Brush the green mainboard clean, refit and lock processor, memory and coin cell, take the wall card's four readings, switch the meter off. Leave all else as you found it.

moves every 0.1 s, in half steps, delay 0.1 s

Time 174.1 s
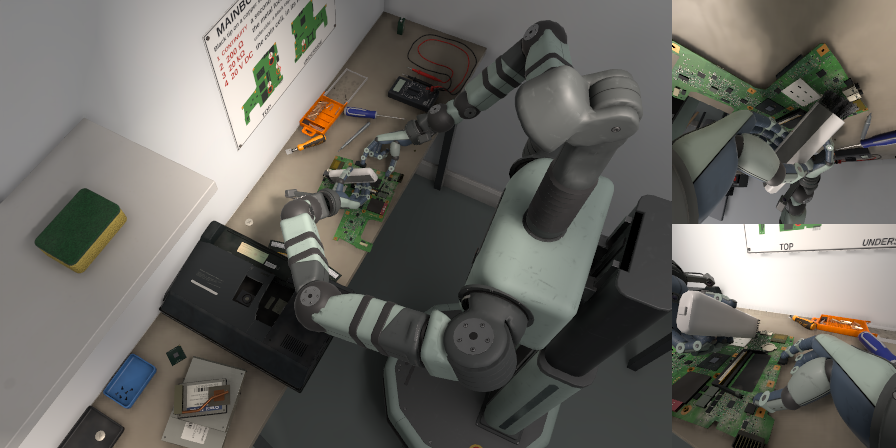C561 R518800460459566437414494551040t515504605i515576606m505537560r491534554e607721482 L505786443542499591451415521037t513487605i518438605m503438605r490438602e487741341

L505454497
L496460499
L462484512t501474494i499513497
L431508522
L447526518
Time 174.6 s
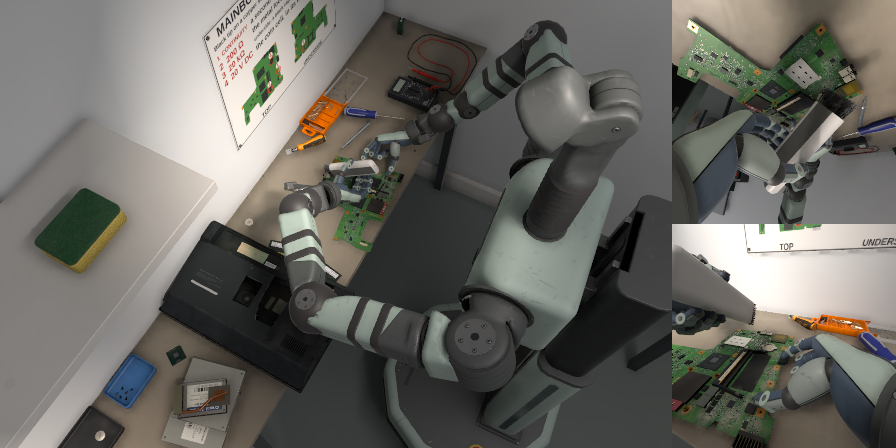C561 R518800460459566437414494551040t515504605i515576606m505537560r491534554e607721482 L504778444542499591451415522037t513487605i518438605m504438605r490438603e485737341

L479532506
L503530495
L510522491
L514512492
L516504491
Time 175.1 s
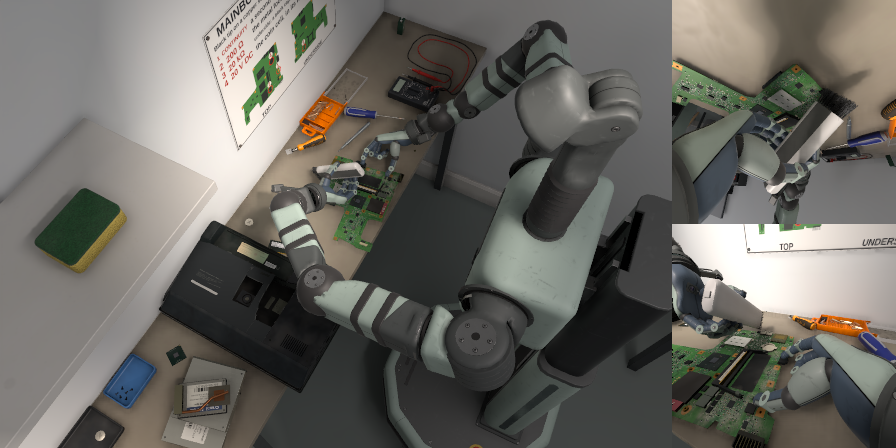C561 R518800460459566437414494551040t515504605i515576606m505537560r491534554e607721482 L498785446542499591451415522037t513487605i517438605m504438605r490438603e488736347

L520502490
L520504490
L518502491
L518500491
L512500493
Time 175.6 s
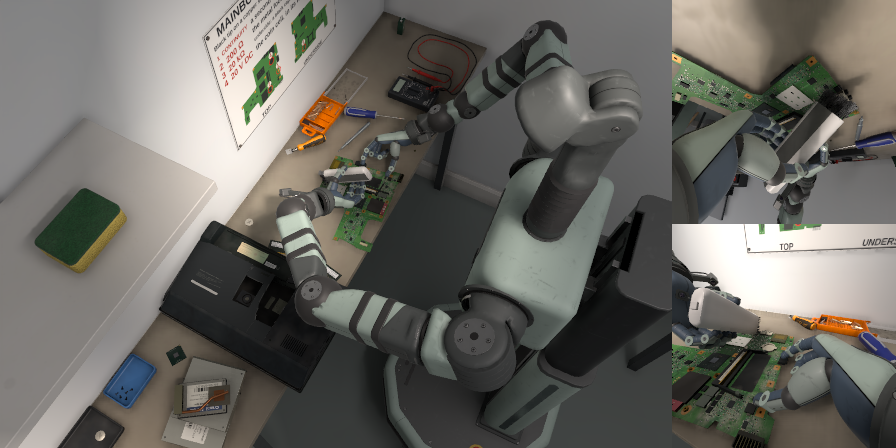C561 R518800460459566437414494551040t515504605i515576606m505537560r491534554e607721482 L502786444542499591451415521037t513487605i517438605m504438605r490438603e487739343

hold
hold
L507496496
L514492492
L516478491
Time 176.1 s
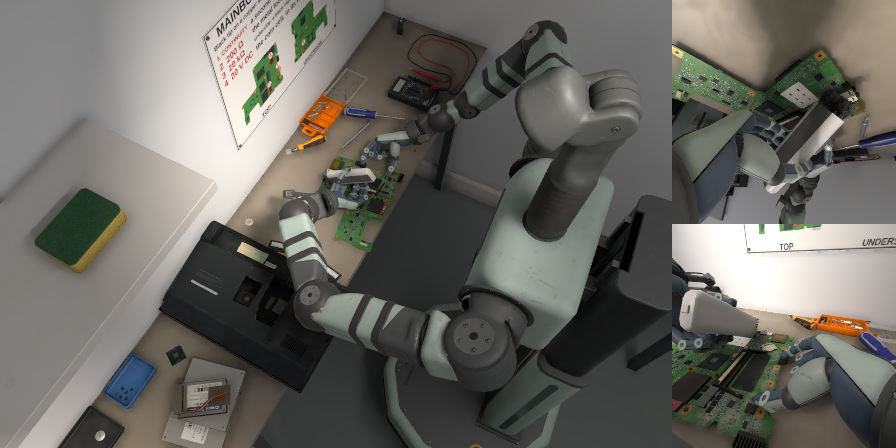C561 R518800460459566437414494551040t515504605i515576606m505537560r491534554e607721482 L504786443542499591451415521037t513487605i517438605m504438605r490438603e487740342

L511464493
L505458497
L498462499e496490499
L479476499
L457492501t501475494r500504499
